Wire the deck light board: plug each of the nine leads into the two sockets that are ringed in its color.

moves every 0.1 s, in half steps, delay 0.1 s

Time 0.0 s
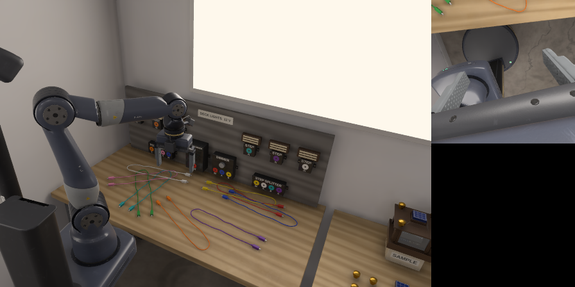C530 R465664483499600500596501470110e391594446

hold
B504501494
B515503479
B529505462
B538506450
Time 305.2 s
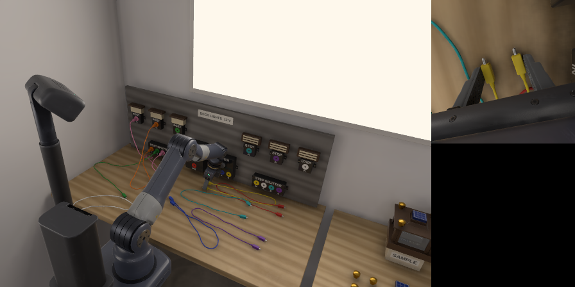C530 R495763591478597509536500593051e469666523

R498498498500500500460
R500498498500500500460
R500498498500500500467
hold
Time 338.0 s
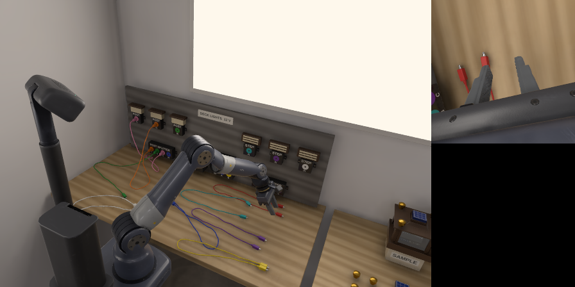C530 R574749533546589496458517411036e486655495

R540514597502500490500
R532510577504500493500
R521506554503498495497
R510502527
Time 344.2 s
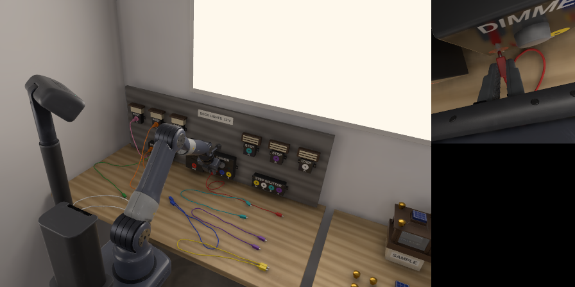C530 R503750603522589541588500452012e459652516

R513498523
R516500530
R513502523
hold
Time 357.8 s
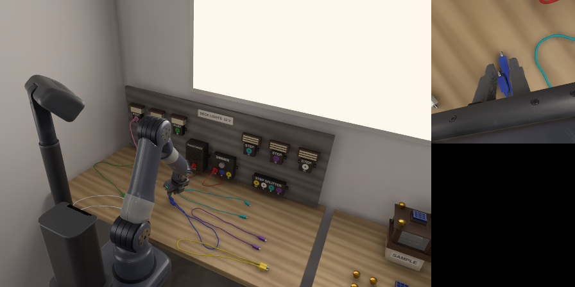C530 R450757562472589537579500561021e448635498

R489536514
R495528505
R503514495
R509504486
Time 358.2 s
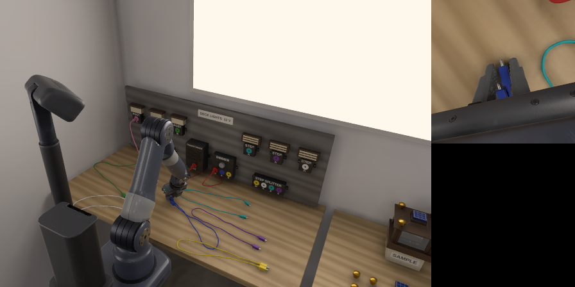C530 R449763563472589537579500561021e449638503

R511502486
R508502490
R504504493
hold
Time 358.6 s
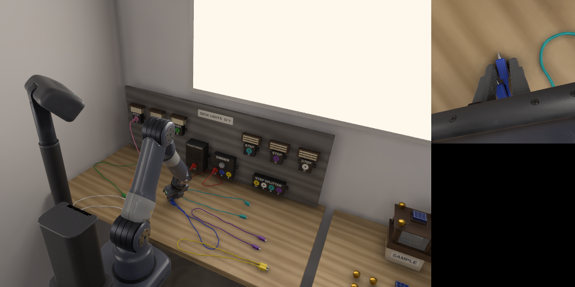C530 R451763562472588537579500561021e450638502

R501504496500500500500
hold
hold
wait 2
R501504496500500500479
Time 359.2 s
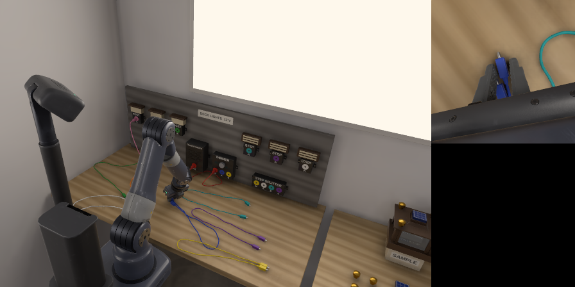C530 R451763561471588538579500561021e450638502

hold
hold
hold
R504498501
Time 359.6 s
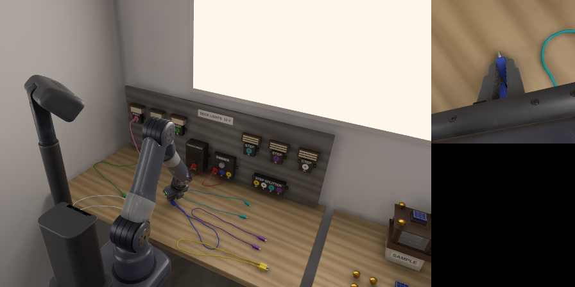C530 R450763561471588538579500561012e450638502

R504470501
R506436493500502498500
R518412467500508500500
R534406440500514500500
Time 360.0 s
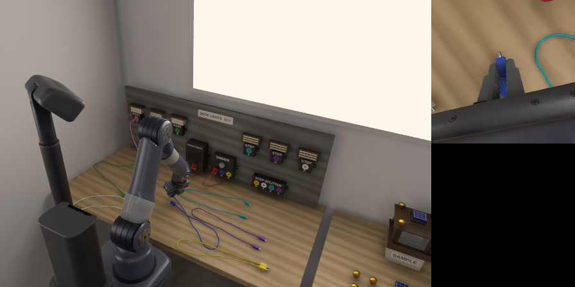C530 R453752558472588538581500559012e447632491

R545404424500518500500
R549408419500520500500
R549410417498520500500
R547410416498518502500
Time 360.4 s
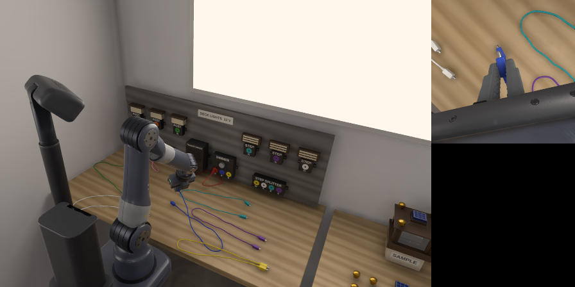C530 R463732541478588542588499547012e437624467

R549408417498518502500
R551410417498520500500
R552408415500520500500
R551418427500522500500
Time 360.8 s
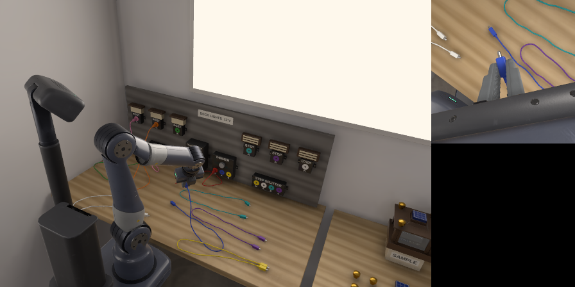C530 R473712523484588545594500533012e422624452

R562456481498530500500
R569504542498536500500
R567538585500536500500
R560554601502534500500
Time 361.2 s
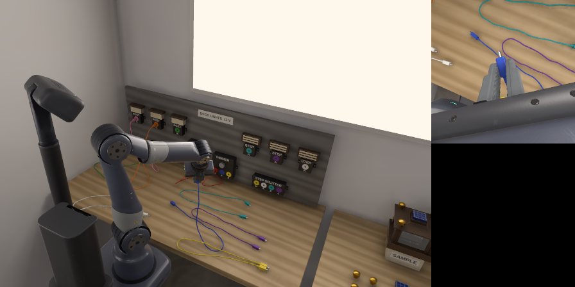C530 R487710528496589546600500509012e428623456

R554562606502534500500
R552564606502534500500
R552564606502534498500
R552562606502534498500
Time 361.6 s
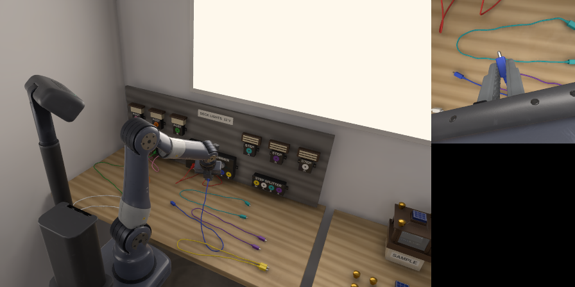C530 R499723551507589546599500484012e445626473

R552562606502534500500
R553562604502532500500
R551560601502530498500
R549550595502526498500
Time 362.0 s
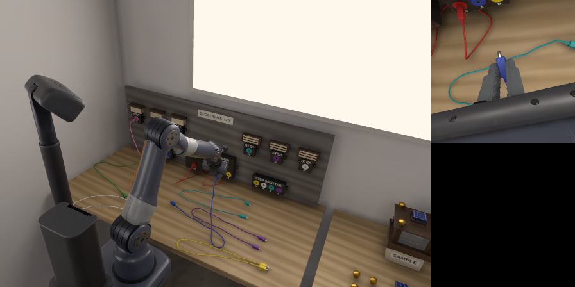C530 R510737574518589543592500460012e458636494

R538532576502518500500
R529516556
R516506530500502498500
hold
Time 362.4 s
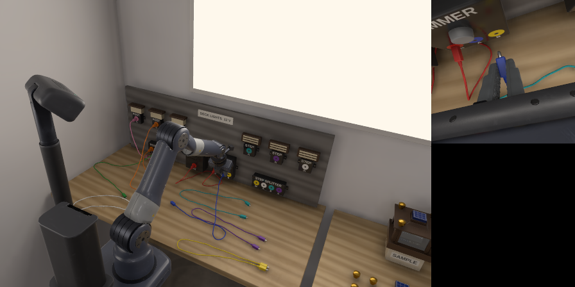C530 R517741586522588541588500453012e463644504

hold
hold
hold
R484514509
R471530520
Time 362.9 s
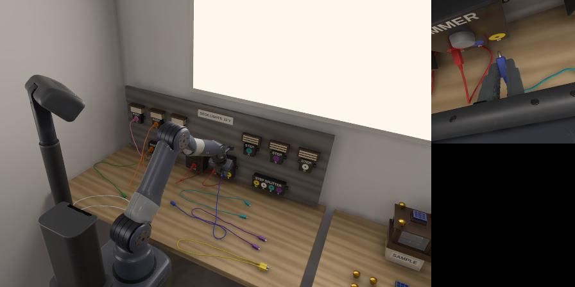C530 R517742587522588542588500453012e463645505

R467536530
R473532531
R483522529
R496512526
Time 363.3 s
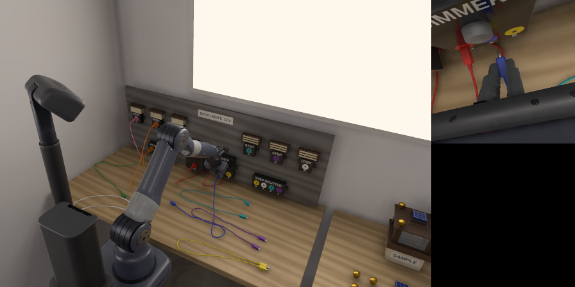C530 R510749593522588541588500453012e462649511

R503502521
R509500516
R511498517
R511498517
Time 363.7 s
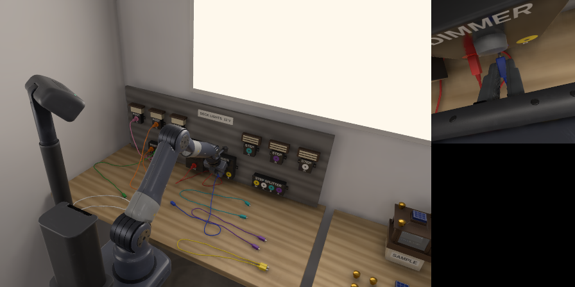C530 R511750598522588541588500453012e463652514

R512498521502500500500
R514498528
R512500521
hold
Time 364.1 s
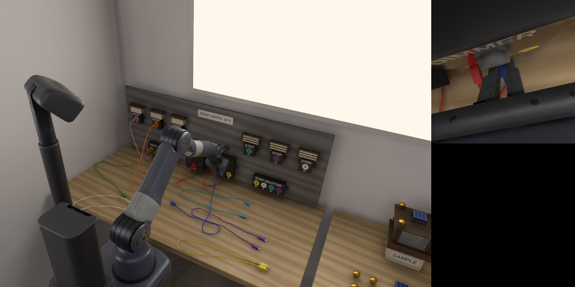C530 R513750600521589540588500453012e464654515

hold
R503498505
R499498496
R497498493
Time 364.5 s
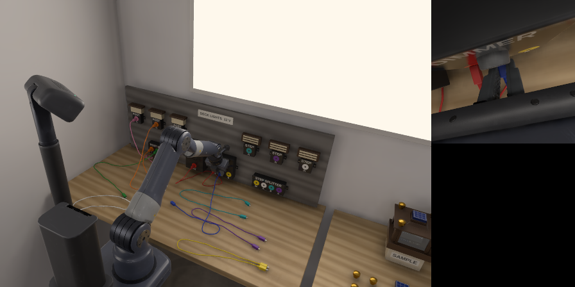C530 R513750600522589541588500453012e463653515

hold
hold
R497496495500500500510
R497496495500500500509
hold
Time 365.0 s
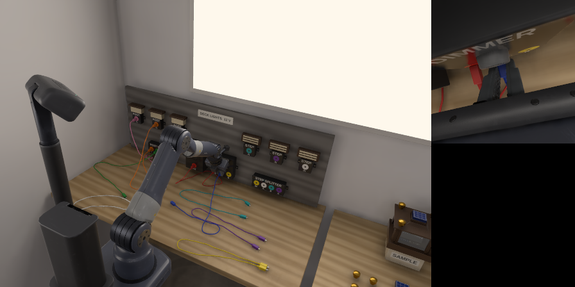C530 R512750600522588541588500453019e463653514

hold
R499496496500500500507
R494474482
R483452466500498500507
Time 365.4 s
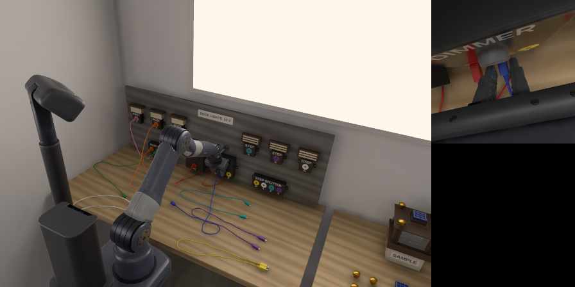C530 R512749599522588541588500453027e462651513

R460450442500488500500
R439466425500476500500
R421490421500458500500
R408512424498442500500
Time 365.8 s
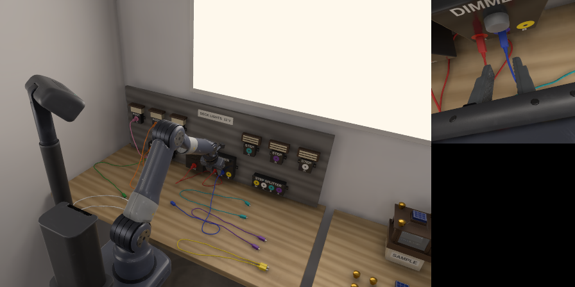C530 R502741586517588544593500464030e456639500

R402522425498434500500
R400522425500430500503
R400524425500430500500
R400524425500430500500
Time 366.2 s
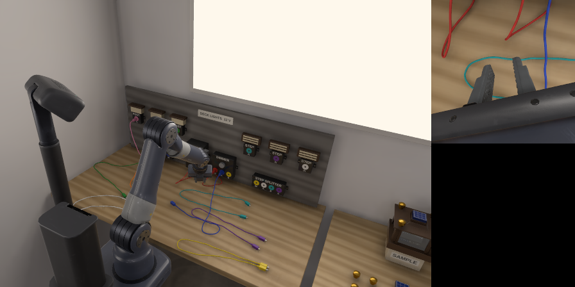C530 R480745570494588547599499513030e451633491

R405526428498434502500
R413526432498438502500
R429522443500450500500
R450516458500464500500
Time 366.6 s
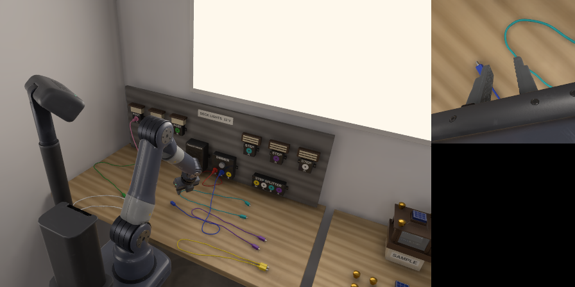C530 R461751554473588539582500557033e449631489

R474508478500480502500
hold
hold
R500500500
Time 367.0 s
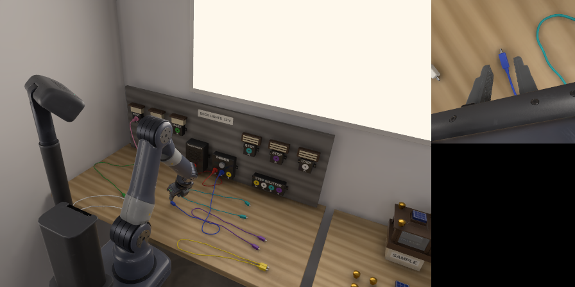C530 R456752551468588535574500567033e449631489

hold
hold
R500500500
hold
R500500500
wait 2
R495514503500498500496
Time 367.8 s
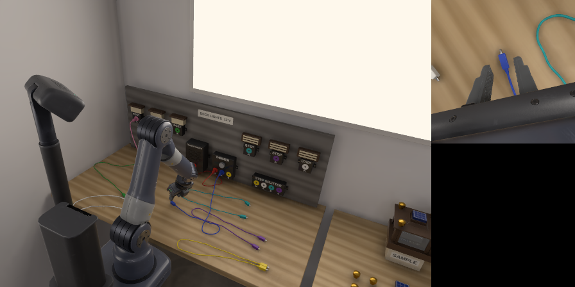C530 R456752551468588535574500567033e449632489

R492530507500496500493
R492540508500496500500
R492542507500496500500
R495536503
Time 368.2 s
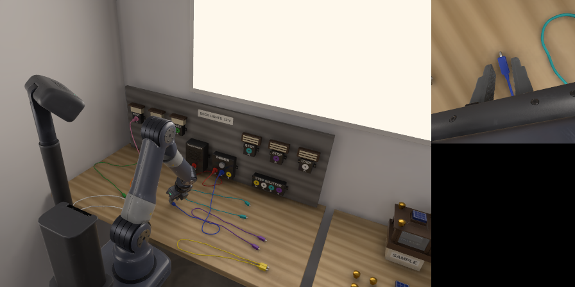C530 R454760553467588534572500569026e452636496

R498524500
R500512498500500498500
hold
hold
